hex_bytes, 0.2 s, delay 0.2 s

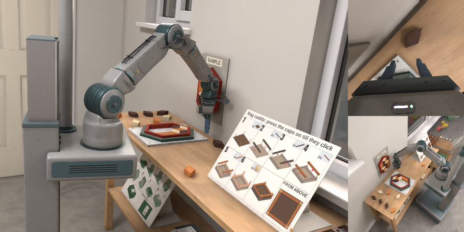R 207 513 1649, 6 100 -2, -16 -1 -99, 57. Base. Camera 585, 2 27 96, 100 -9 0

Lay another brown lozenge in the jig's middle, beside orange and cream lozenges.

8CD83F8B98028049227B4800800800
